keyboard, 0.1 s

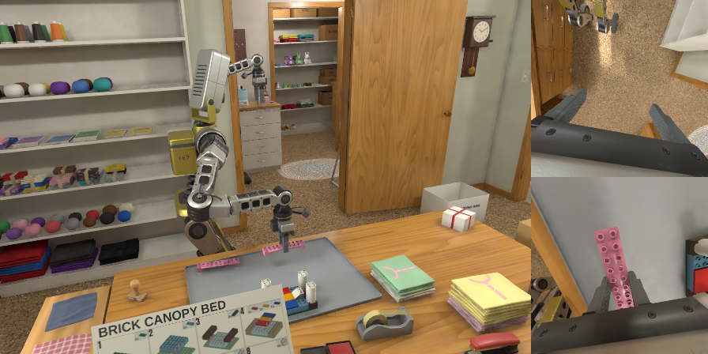R 38 704 1128, 0 100 0, 28 0 -96, 31. L -46 268 1953, 0 100 0, -27 0 96, 110. Base. Camera 795, -2 35 94, 100 4 0

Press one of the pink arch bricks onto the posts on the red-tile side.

R> a1 r10 s22 x8
